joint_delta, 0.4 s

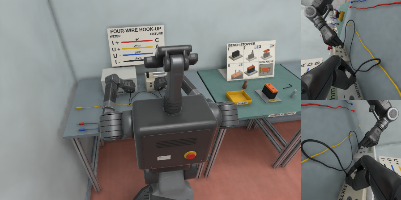R joints 48 12 -33 73 56 -67 -75, 613 -46 62, 52 1 -85, -2 100 0, 3, tips 16 33 124, 16 57 126, 7 45 65, -10 43 57, -22 42 52. L joints 41 14 -11 76 52 -80 -88, 610 163 61, 52 1 -86, -2 100 0, 2, tips 15 -35 124, 16 -59 126, 7 -44 65, -10 -42 58, -21 -41 52. Torso joints 357. Base. Camera -481 127 892, 76 -8 -65, -12 -99 -2

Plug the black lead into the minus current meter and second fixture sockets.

R510491500468505511481497t501507498i501494498m500500500r500500500l500500499 L514496497469501509486498t501494498i501506498m500500500r500500500l500500500 B500500500
